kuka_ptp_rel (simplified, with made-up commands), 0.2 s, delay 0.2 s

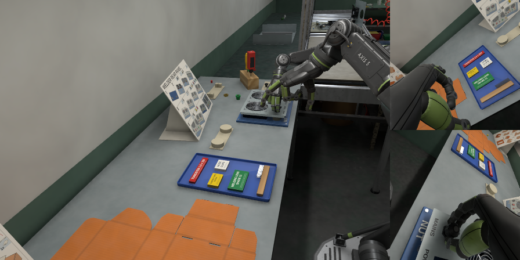R joints 85 59 -94 82 123 -64 -68, 496 -282 73, -1 0 -100, 18 98 0, 19, tips 15 28 124, 24 63 126, 6 62 125, -9 40 62, -21 40 56. L joints 126 69 -90 123 90 -90 54, 403 265 329, -1 -1 -100, -100 1 1, 61, tips 14 -6 125, 19 -31 88, 4 -132 119, -9 -33 68, -19 -34 62. Torso joints 426. Base. Camera 373 1095 690, 33 -82 -47, -94 -34 -7

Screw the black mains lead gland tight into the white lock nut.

R: PTP_REL {A1 2.29, A2 3.38, A3 -3.39, A4 8.28, A5 -13.17, A6 9.14, A7 25.55}
R: GRIP(4.5)
R: SET_thumb({thumb_x 0.7, thumb_y 1.1, thumb_z 0.0})
R: SET_index({index_x 0.7, index_y -1.4, index_z -0.3})
R: SET_ring({ring_x 0.0, ring_y -0.1, ring_z -0.9})
R: SET_little({little_x -0.2, little_y 0.3, little_z -1.4})
L: PTP_REL {A1 -0.06, A2 -0.02, A3 -0.04, A4 -0.10, A5 -0.05, A6 0.06, A7 -0.08}
L: GRIP(60.9)
